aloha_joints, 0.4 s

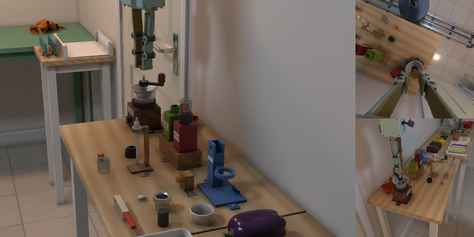R joints -25 40 88 0 52 -170, 805 357 209, 0 0 -100, -26 97 0, 27. Torso joints 160. Camera 334 -1184 629, 33 88 -35, 94 -35 1
[-0.433, 0.706, 1.531, -0.002, 0.904, -2.972, 0.15, 0.160]

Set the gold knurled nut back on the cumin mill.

[-0.433, 0.713, 1.538, -0.001, 0.890, -2.971, 0.00, 0.160]
